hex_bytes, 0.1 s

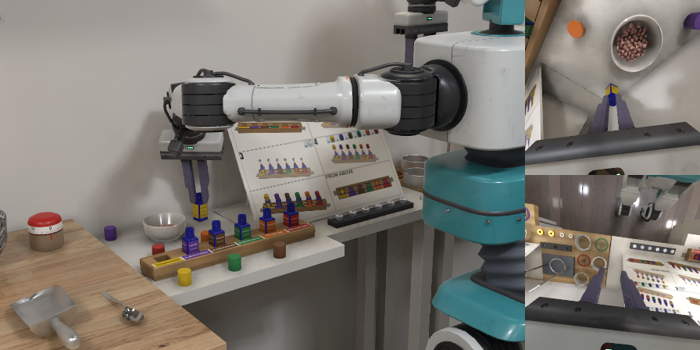R 363 292 1693, 0 100 0, -84 0 -55, 38. L -149 506 1519, 4 93 37, -99 0 10, 16. Base. Camera 554, -1 29 96, 100 2 0

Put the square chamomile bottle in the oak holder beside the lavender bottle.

800800800800800800B407D1804766800800800FFF800800800
